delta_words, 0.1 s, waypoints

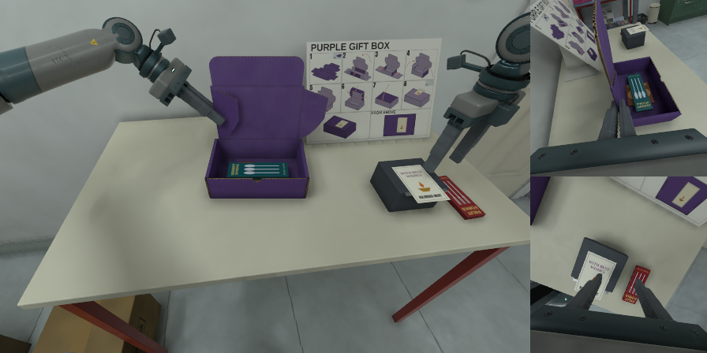R 414 363 415, -1 100 0, 92 0 38, 76. L -120 335 555, 71 70 -2, -3 1 -100, 5. Base. Head 10 45. Camera 477, 0 71 71, 100 0 0

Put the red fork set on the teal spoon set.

R right 80 down 30 near 10 cw 8 tipright 1 L right 0 tipleft 1 close 1 B500501500 E505501
